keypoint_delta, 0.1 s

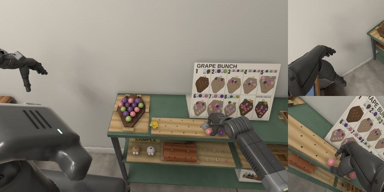R 305 653 441, 1 100 9, 5 -9 99, 23, tips 15 20 124, 15 73 125, 7 43 74, -10 40 66, -21 39 59. L -477 423 547, 0 100 0, -11 0 -99, 96, tips 15 12 123, 21 -106 124, 4 -106 125, -13 -107 122, -28 -104 102. Base. Camera 714, -2 70 72, 100 2 0

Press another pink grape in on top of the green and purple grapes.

R500518501500499504499500495t500502500i500497500m500500500r500500499l500500500 B500500500
